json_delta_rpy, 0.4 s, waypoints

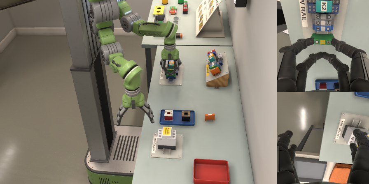R 240 -493 145, 0 0 -100, 98 19 0, 126, tips 18 -74 147, 18 74 147, -18 74 147, -18 -74 147. L 357 -28 82, 1 -1 -100, 100 2 1, 31, tips 18 23 146, 18 -24 146, -18 -5 146, -18 4 145. Base. Camera 487 -1551 1142, -16 77 -62, 99 15 -7

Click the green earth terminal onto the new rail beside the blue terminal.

{"right": {"position": {"x": 0.3, "y": -0.2, "z": -0.2}, "rotation": {"roll": -0.1, "pitch": 0.0, "yaw": 0.0}, "index": {"index_x": 0.0, "index_y": -0.1, "index_z": 0.0}, "middle": {"middle_x": 0.0, "middle_y": -0.1, "middle_z": 0.0}, "ring": {"ring_x": 0.0, "ring_y": 0.1, "ring_z": 0.0}}, "left": {"position": {"x": 0.4, "y": 7.2, "z": -13.6}, "grip": 0.13, "thumb": {"thumb_x": 0.2, "thumb_y": -29.8, "thumb_z": -14.3}, "index": {"index_x": 0.0, "index_y": 42.4, "index_z": -23.3}, "middle": {"middle_x": 0.0, "middle_y": 39.7, "middle_z": -30.7}, "ring": {"ring_x": 0.0, "ring_y": -39.5, "ring_z": -30.4}}, "base": {"forward": -0.1, "left": -0.4, "turn_left": 0.0}}
